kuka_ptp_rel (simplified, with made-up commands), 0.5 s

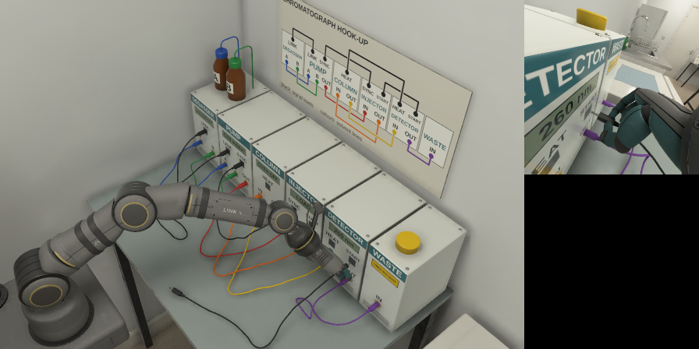R joints 12 53 -27 58 -9 34 87, 630 -341 117, 48 -3 -88, -5 -100 0, 2, tips 14 28 90, 15 47 92, 5 37 53. Torso joints 535. Base. Camera 20 -854 1163, 44 59 -68, 79 -61 -1

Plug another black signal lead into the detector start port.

PTP_REL {A1 0.15, A2 -0.07, A3 0.02, A4 0.20, A5 0.06, A6 -0.21, A7 -0.17}
GRIP(0.0)
